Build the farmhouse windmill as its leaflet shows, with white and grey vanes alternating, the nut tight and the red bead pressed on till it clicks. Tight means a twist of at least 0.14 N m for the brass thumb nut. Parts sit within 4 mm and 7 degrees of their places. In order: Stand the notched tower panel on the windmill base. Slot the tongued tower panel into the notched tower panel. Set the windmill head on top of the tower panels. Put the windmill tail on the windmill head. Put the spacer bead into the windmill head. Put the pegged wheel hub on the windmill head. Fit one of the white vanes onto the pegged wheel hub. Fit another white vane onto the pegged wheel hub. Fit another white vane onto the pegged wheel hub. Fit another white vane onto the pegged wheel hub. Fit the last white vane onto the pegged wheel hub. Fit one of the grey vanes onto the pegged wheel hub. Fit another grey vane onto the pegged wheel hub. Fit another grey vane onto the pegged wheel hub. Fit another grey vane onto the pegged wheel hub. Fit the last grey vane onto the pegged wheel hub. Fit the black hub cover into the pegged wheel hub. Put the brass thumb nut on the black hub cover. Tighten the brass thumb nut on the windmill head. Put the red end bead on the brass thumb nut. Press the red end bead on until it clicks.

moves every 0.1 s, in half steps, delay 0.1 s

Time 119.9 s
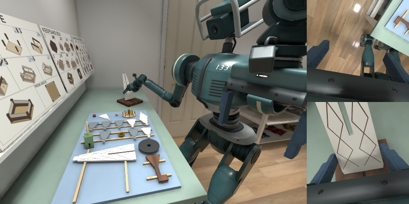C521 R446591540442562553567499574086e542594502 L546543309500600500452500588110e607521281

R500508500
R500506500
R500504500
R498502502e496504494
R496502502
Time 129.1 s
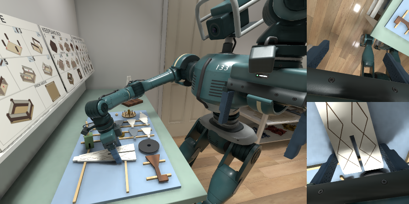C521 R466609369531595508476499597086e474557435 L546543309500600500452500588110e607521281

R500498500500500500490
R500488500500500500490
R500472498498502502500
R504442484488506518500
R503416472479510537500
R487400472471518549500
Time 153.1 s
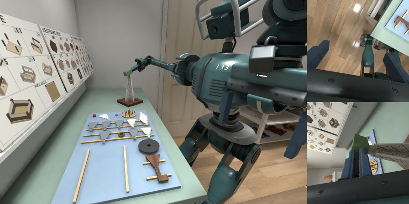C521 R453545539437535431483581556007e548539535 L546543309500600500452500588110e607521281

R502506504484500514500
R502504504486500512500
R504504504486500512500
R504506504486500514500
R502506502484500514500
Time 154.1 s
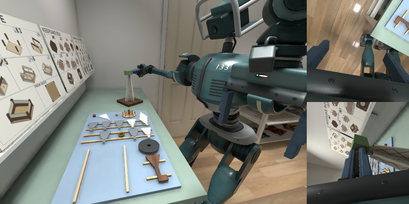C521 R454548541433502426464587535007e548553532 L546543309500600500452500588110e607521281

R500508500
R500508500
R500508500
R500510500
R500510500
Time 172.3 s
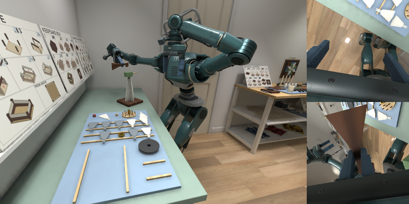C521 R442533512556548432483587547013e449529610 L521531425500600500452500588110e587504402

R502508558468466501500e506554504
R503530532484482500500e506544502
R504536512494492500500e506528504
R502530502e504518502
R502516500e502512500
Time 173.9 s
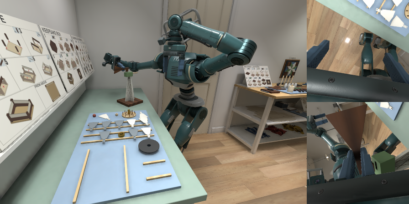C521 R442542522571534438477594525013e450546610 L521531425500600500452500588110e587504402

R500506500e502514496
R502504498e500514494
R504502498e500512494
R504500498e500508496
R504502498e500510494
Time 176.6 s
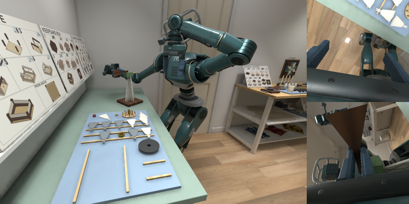C521 R441547524574500433503600503017e458572601 L521531425500600500452500588110e587504402

hold
R498500502
R490500510
R480496519502502502510
R469488527506504504500
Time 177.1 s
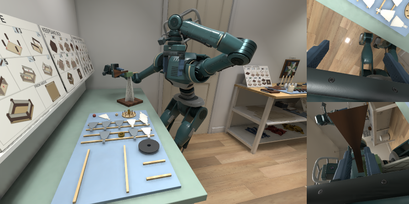C521 R440547525574500433503600503030e458572601 L521531425500600500452500588110e587504402

R465468527518508508500
R469440523534516515500
R476418515547520523500
R486406508549520527500e462398509
R494404504549516529500
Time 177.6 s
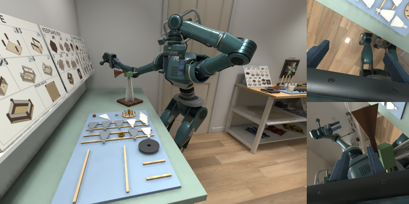C521 R432533531564529429491595531036e452559604 L521531425500600500452500588110e587504402

R498404504549514531500
R496416502545510529500e469396459
R492436502535504523500e485396478 Le500500500
R490462504522500515500e502416504
R494482506
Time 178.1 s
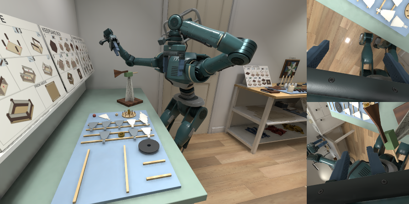C521 R430513531547566442475573563036e443530598 L521531425500600500452500588110e587504402

hold
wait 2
R500500500
hold
B501502500
B502506500
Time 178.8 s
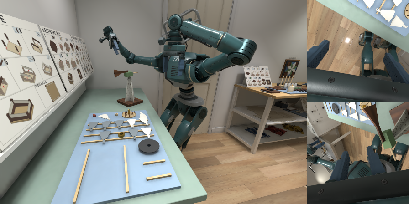C521 R429511532545570445473570566036e444525599 L521531425500600500452500588110e587504402

B503510500
B504514500
B505518500
B506522500
B507525500
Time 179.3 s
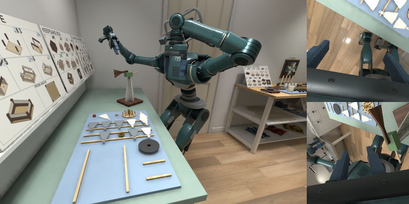C521 R431511526545570444473570566036e445525593 L522531419500600500452500588110e589504396

B508528500
B509531499
B509533499
B510535500
B510537500
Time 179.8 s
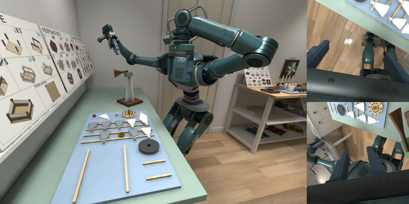C521 R434511510545570444473570566036e449525577 L526531403500600500452500588110e592504381

B511538500
B511539500
B511539500
B511538499
B511537499
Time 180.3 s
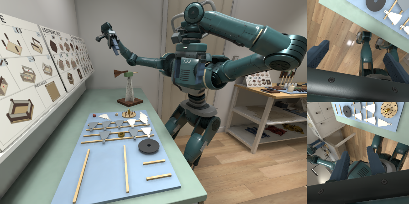C521 R439511492545570444473570566036e454525556 L530531385500600500452500588110e597504360

B510536500
B510535500
B509532500
B508530500
B507527500
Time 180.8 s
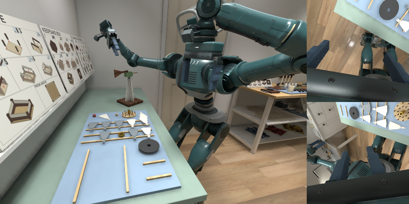C521 R444511471545570444473570566036e459525537 L535531363500600500452500588110e601504341

B507523500
B506520500
B505516500
B503512499
B502508500
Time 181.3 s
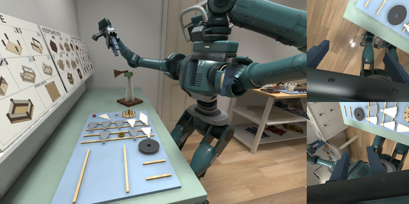C521 R447511458545570444473570566036e461525525 L538531351500600500452500588110e604504329

hold
hold
hold
hold
hold
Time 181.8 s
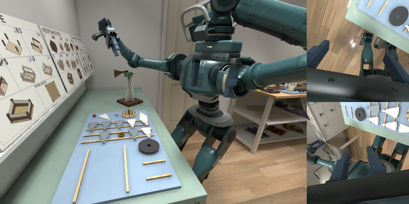C521 R447511457545570444473570566036e462525523 L538531349500600500452500588110e605504327

R498520498512492496500e504478504
R494542500524486493500e510454510
R490556502530484493500e512442506
R490562504530484493500e510444496
R488566506532484493500e508440482
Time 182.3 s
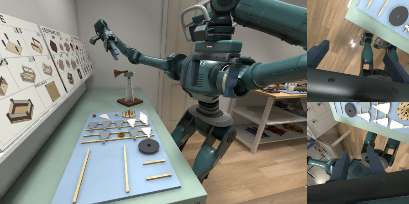C521 R446517456550574456470563572036e463517524 L538531349500600500452500588110e605504327

R484580510536486497500e505450474
R480600517542486503500e499470466
R479618521544490509500e493494470
R481622521538496515500e492512484
R484624518531502521500e494522502
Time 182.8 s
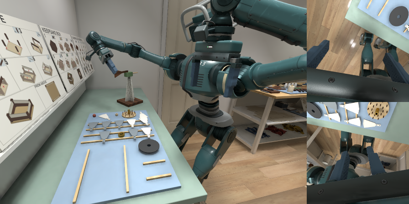C521 R442542460555583493459534585036e464507517 L538531349500600500452500588110e605504327

R486622516523508529500e499524520
R490620512515514536500e503524534
R494624508509518540500e507526542
R496622504501522544500e511524546
R500620500495524548500
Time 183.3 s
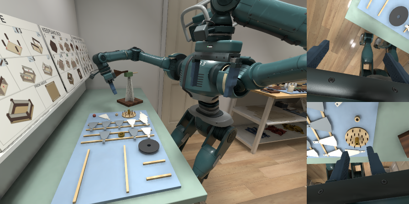C521 R439572464534594507461507592036e463514522 L538531349500600500452500588110e605504327

R504606496493520542500
R504588494493514528500
R502564496494508516500
R500542498
R500524500
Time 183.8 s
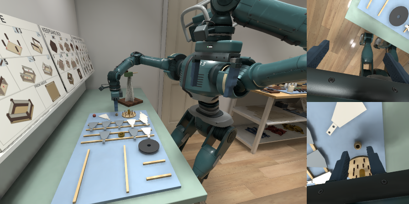C521 R440601463501600500476500597036e465521529 L538531349500600500452500588110e605504327

R500510500
hold
hold
R500512500502500500500
R500522500e494504486
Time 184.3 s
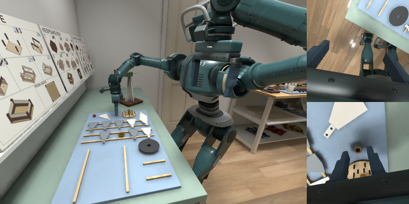C521 R440605463500600500476500597036e464522529 L538531349500600500452500588110e605504327

R500526500e496500490
R500522500e496502490
R500512500e498506496
R500504500500500500464
hold
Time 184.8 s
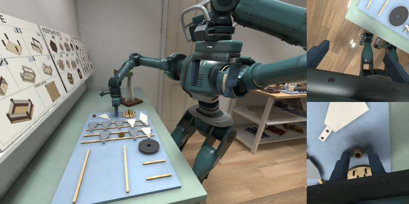C521 R440610463500600501476499597036e463523527 L538531349500600500452500588110e605504327

hold
hold
hold
hold
R500498500
R500488500
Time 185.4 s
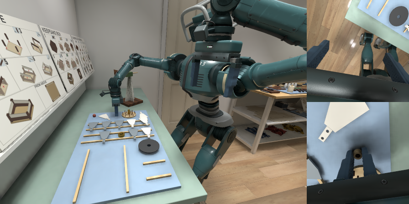C521 R440610463500600500476500597017e464523527 L538531349500600500452500588110e605504327

R502478502498498502500
R508468508486490516500
R516464516471480531500
R525466521461474541500
R529470525459472547500
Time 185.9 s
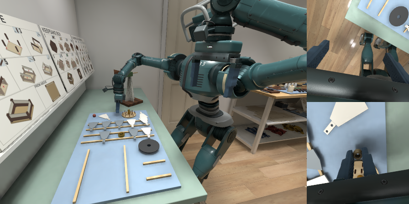C521 R442604465489599490469507595017e469523538 L538531349500600500452500588110e605504327

R531470529461472549500
R533470537463472551500
R535468545465474555500
R539468551466476557500
R542468559470478557500
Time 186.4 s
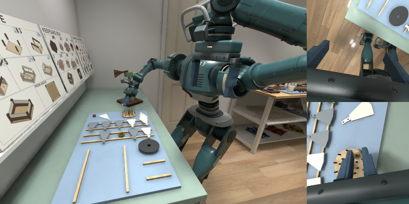C521 R450595474456574450440517578017e502534568 L538531349500600500452500588110e605504327

R542468567472480559500
R546468579472482561500
R549466593474484563500
R551466605478488563500
R551466611482492557500e589496478
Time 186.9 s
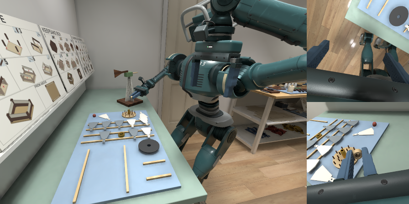C521 R461587490440532427423500564017e546535575 L538531349500600500452500588110e605504327

R547466615487496550500e561492480
R541464615491498544500e550496483
R533460619497502538500e542500483
R527454617501504530500e530490487
R519450616505504522500e520478491
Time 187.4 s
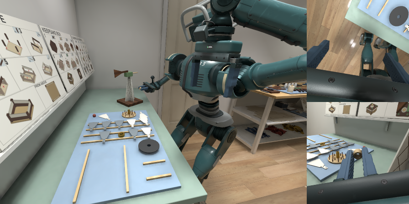C521 R474576523438492422427469561017e565533570 L538531349500600500452500588110e605504327

R511446614510506516500e508464496
R503438612514508510500e494444500
R495430606518508502500e486430500
R485422594524508495500e482420496
R478424577524506491500e482424492
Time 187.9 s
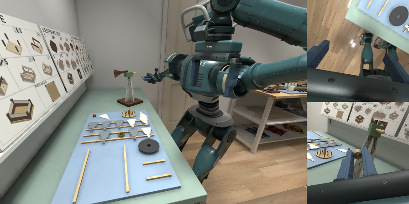C521 R477560552436493423434453559017e567520569 L538531349500600500452500588110e605504327

R469450531514504494500e482454496
R464482487504502498500
R467500473500502500500
R477502479
R488500488
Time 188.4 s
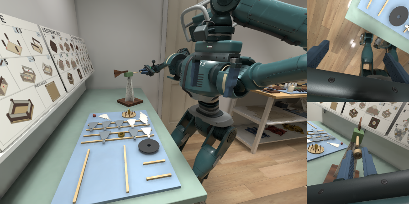C521 R470550558434505425434449555017e563510568 L538531349500600500452500588110e605504327

hold
R500500500
hold
hold
R498500496
R494500490
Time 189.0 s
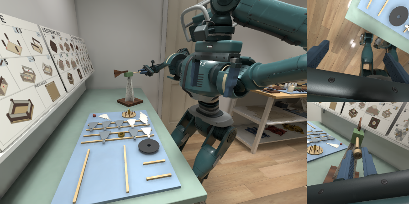C521 R468550557434505425434449555017e563510568 L538531349500600500452500588110e605504327

R492500486
R492502484
R492502488
R492500492
R494500494
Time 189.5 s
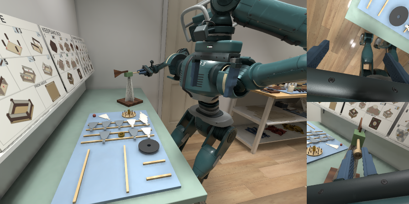C521 R466550553434505425434449555017e562510569 L538531349500600500452500588110e605504327

R496500494
R496500494
R494500494
R488502488
R484502482
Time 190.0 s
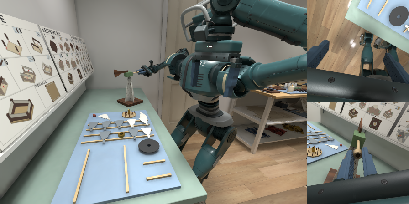C521 R464550552434505425434449555017e562511569 L538531349500600500452500588110e605504327

R481502480
R481500480
R481500480
R481502478500502500500e486500504
R481502478
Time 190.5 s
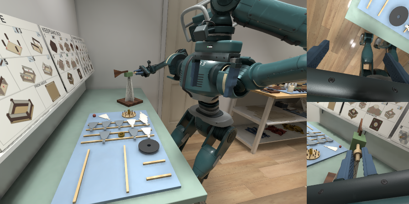C521 R460551546433505425434449555017e560512570 L538531349500600500452500588110e605504327

R481502480
R481502480
R484500482
R488500488
R494500494
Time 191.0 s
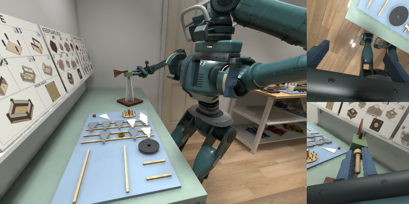C521 R455551541433505426434449556017e557512571 L538531349500600500452500588110e605504327

hold
hold
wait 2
R500500500500500500513
hold
hold
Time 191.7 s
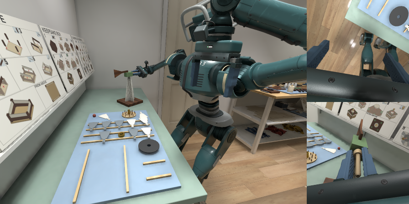C521 R454551541433505426434449556021e556512571 L538531349500600500452500588110e605504327

hold
R502500504
R510500512
R521500521
R531498531
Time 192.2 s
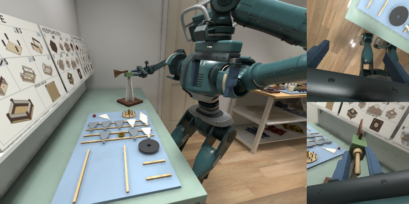C521 R455551542433505426434449556030e557512571 L538531349500600500452500588110e605504327

R537498539
R537498541
R539500537498498498500e512488492
R543504533496496494500
R550514513490490482500
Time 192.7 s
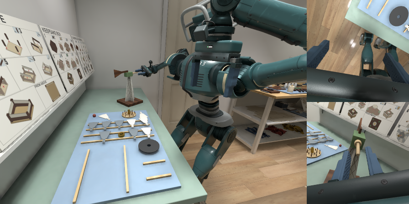C521 R465551552433505426434450556030e562510569 L538531349500600500452500588110e605504327

R563530478481478464500
R571544446475470449500
R568546430473464445500
R566542420477462445500e444466506
R562540412481458445500
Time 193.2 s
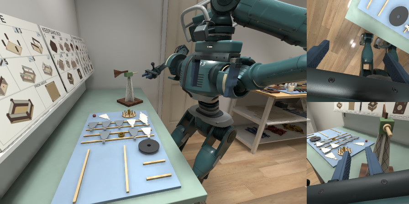C521 R481559545453511413412486546030e558503568 L538531349500600500452500588110e605504327

R560536408487454444500
R559534404493452446500
R558530406499450450500
R556528406507446452500
R552528413515446458500
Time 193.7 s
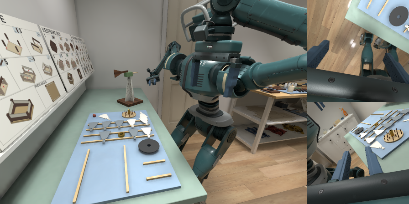C521 R498568520499514401407537507030e539497569 L538531349500600500452500588110e605504326

R548528417523444463500
R540530425531444471500
R528534435539446479500
R515538446546448489500
R497540454550452501500
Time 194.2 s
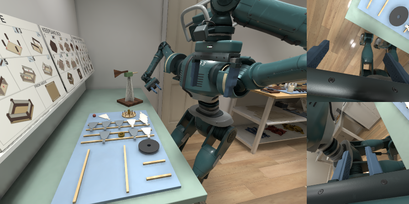C521 R510576499553529420429567477030e518500568 L538531349500600500452500588110e605504326

R477542461554458513500
R455544465557466524500
R433544466555474537500
R411540462551480547500
R395532459543488555500
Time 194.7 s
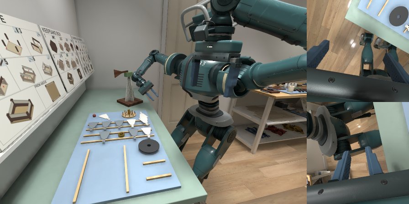C521 R503588489567567468427566484030e499519566 L538531349500600500452500588110e605504326

R381522451538496561500e426644432
R372510443532500563500e419610406
R374496435524502563500e423574400
R390496439518504558500e438534416
R419510452509502544500e461512445
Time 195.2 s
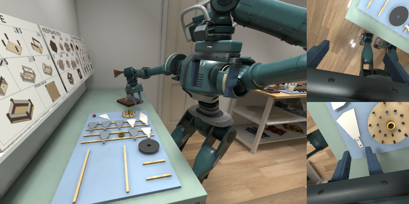C521 R472593474522597496403522495030e479553547 L538531349500600500452500588110e605504327

R451524471505502528500e481508470
R478530489
R494526500
R500514502
hold
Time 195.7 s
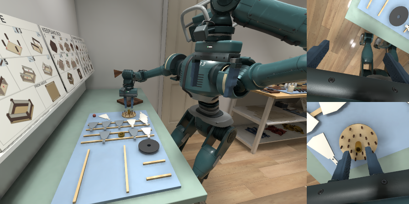C521 R460597466500600500400500498030e474556539 L538531349500600500452500588110e605504327

hold
R498514500
R498526500
R498530500
R498524500
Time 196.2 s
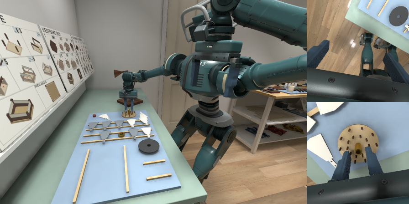C521 R460601467500600500400500498030e475557539 L538531349500600500452500588110e605504327

R500514500
R500504500500498500470
hold
hold
R500500500
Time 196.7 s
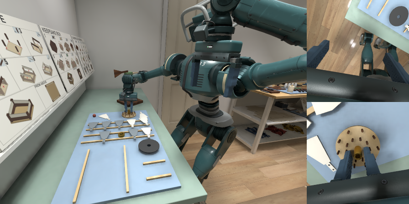C521 R460604467500600500400500497020e475558539 L538531349500600500452500588110e605504327

hold
hold
R500498500
R500488500
R504476494496502498500
R521464461480506489500
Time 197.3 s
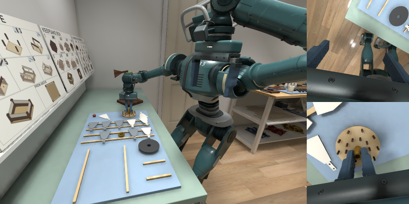C521 R460603466500600500400500497015e475558539 L538531349500600500452500588110e605504327

R542454427461510475500
R554444407449516465500
R551434405445520461500
R546420411445520457500
R538408421445522457500
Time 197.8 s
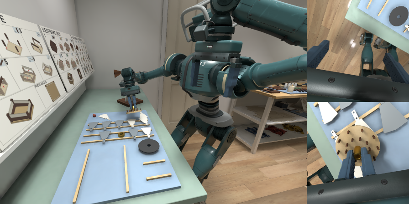C521 R470590448521592466403524504015e475560538 L538531349500600500452500588110e605504327

R528396431447524455500
R518388441449524455500
R505380454449526453500
R495374466451526453500
R482370482451526453500
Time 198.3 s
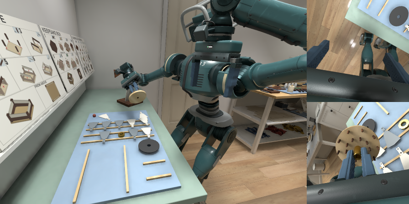C521 R476559430539547421425566503015e477564538 L538531349500600500452500588110e605504327

R472370495451528451500
R460370511453528449500e522524505
R453372525455526451500
R443378540455526451500
R437386552455524451500
